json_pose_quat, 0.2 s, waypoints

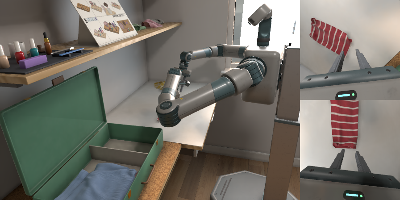R 637 -145 120, 16 26 -95, 98 7 18, 44. L 525 187 120, 23 -22 -95, -65 69 -32, 47. Base. Camera -111 1386 738, 51 -77 -38, -85 -53 -7
{"right": {"position": [0.637, -0.145, 0.120], "rotation": [0.029, -0.667, -0.730, -0.150], "gripper": 0.044}, "left": {"position": [0.525, 0.187, 0.120], "rotation": [0.067, -0.366, 0.917, -0.146], "gripper": 0.047}, "base": [0.000, 0.000, 0.000]}

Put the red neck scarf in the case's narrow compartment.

{"right": {"position": [0.652, -0.135, 0.129], "rotation": [0.043, -0.716, -0.687, -0.115], "gripper": 0.049}, "left": {"position": [0.531, 0.178, 0.129], "rotation": [0.049, -0.286, 0.949, -0.124]}}
